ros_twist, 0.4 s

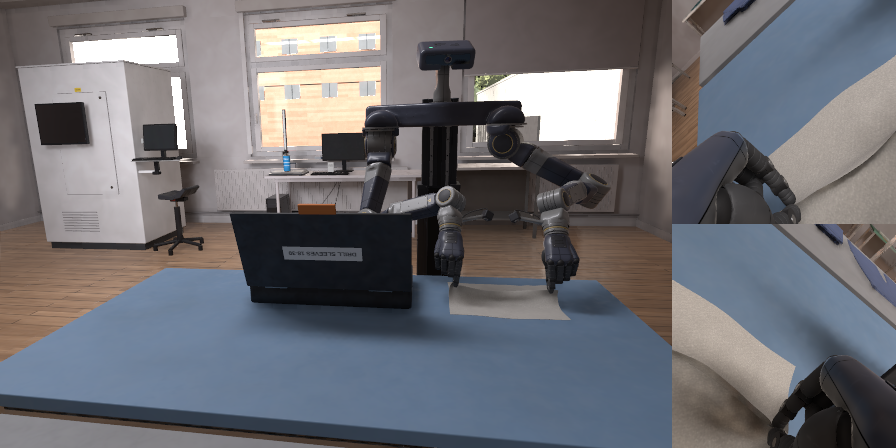R 491 26 45, 0 1 -100, 100 -6 0, 0, tips 16 41 122, 17 54 124, 6 45 63, -10 43 56, -22 42 51. L 511 266 44, 1 0 -100, -100 6 -1, 0, tips 16 -40 122, 17 -54 124, 7 -45 63, -10 -43 56, -22 -41 51. Base. Camera 1700 -75 470, -96 -18 -21, -18 98 -3

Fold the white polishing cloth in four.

right_twist: {linear: {x: 0.000, y: 0.000, z: 0.010}, angular: {x: 0.00, y: 0.00, z: 0.00}}
right_gripper: {position: 0.000}
right_thumb: {thumb_x: 0.000, thumb_y: 0.000, thumb_z: 0.000}
right_index: {index_x: 0.000, index_y: 0.000, index_z: 0.000}
right_middle: {middle_x: 0.000, middle_y: 0.000, middle_z: 0.000}
right_ring: {ring_x: 0.000, ring_y: 0.000, ring_z: 0.000}
right_little: {little_x: 0.000, little_y: 0.000, little_z: 0.000}
left_twist: {linear: {x: -0.002, y: 0.002, z: 0.009}, angular: {x: 0.00, y: 0.00, z: 0.00}}
left_gripper: {position: 0.001}
left_thumb: {thumb_x: 0.000, thumb_y: 0.000, thumb_z: 0.000}
left_index: {index_x: 0.000, index_y: 0.000, index_z: 0.000}
left_middle: {middle_x: 0.000, middle_y: 0.000, middle_z: 0.000}
left_ring: {ring_x: 0.000, ring_y: 0.000, ring_z: 0.000}
left_little: {little_x: 0.000, little_y: 0.000, little_z: 0.000}
cmd_vel: {linear: {x: 0.000, y: 0.000}, angular: {z: 0.000}}
